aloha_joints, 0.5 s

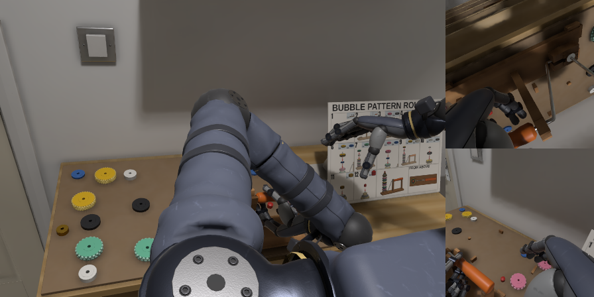R joints 70 54 -65 111 88 -53 33, 518 -99 254, -17 46 -87, 88 47 8, 96, tips 15 -12 123, 21 106 124, 4 106 125, -13 107 122, -28 104 102. L joints 90 -1 -124 108 47 -106 -33, 485 69 141, 86 50 7, -5 -5 100, 42, tips 16 -18 124, 25 -76 125, 8 -74 125, -10 -41 59, -22 -40 53. Torso joints 706. Base. Camera -63 250 670, 81 -10 -58, -4 -99 11
[1.578, -0.016, -2.157, 1.889, 0.819, -1.857, -0.581, 0.44, 0.016, -0.018, 0.124, 0.025, -0.076, 0.125, 0.008, -0.074, 0.125, -0.010, -0.041, 0.059, -0.022, -0.040, 0.053, 1.227, 0.945, -1.134, 1.936, 1.530, -0.917, 0.569, 1.00, 0.015, -0.012, 0.123, 0.021, 0.106, 0.124, 0.004, 0.106, 0.125, -0.013, 0.107, 0.122, -0.028, 0.104, 0.102, 0.706, 0.000, 0.000, 0.000]

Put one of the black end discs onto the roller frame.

[1.509, -0.025, -2.046, 1.922, 0.841, -1.965, -0.591, 0.48, 0.015, -0.016, 0.124, 0.024, -0.077, 0.125, 0.006, -0.077, 0.125, -0.010, -0.041, 0.065, -0.021, -0.039, 0.058, 1.160, 0.970, -1.213, 1.910, 1.374, -0.879, 0.680, 1.00, 0.015, -0.012, 0.123, 0.021, 0.106, 0.124, 0.004, 0.106, 0.125, -0.013, 0.107, 0.122, -0.028, 0.104, 0.102, 0.707, 0.000, 0.000, 0.000]
